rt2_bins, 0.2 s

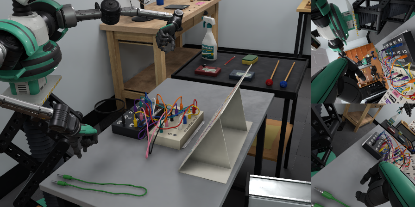R 258 -337 907, -6 1 -100, 33 94 -1, 9, tips 15 30 125, 15 63 125, 6 44 74, -10 40 66, -22 40 60. L 562 202 1075, 26 -86 -43, 95 30 -1, 8, tips 15 -30 124, 15 -63 125, 6 -43 74, -10 -40 66, -22 -39 59. Base. Camera 580 -1249 1550, -6 89 -46, 100 3 -7

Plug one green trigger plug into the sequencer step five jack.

0 107 108 111 128 128 128 232 128 128 128 128 128 128 128 128 128 128 128 128 128 128 128 128 128 128 128 128 128 232 128 128 128 128 128 128 128 128 128 128 128 128 128 128 128 128 128 128
